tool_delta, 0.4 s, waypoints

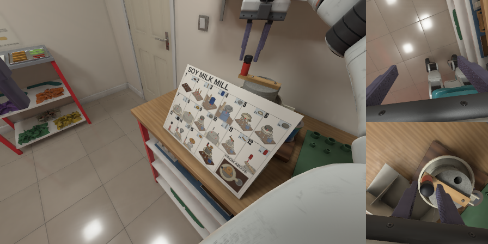R 247 194 564, 0 100 0, 95 0 -30, 39. L -300 120 143, 0 100 0, 87 0 50, 128. Base. Head -30 43. Camera 492, 0 68 73, 100 0 0

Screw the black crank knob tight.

R500500500500501500461 L501500500 B500500500
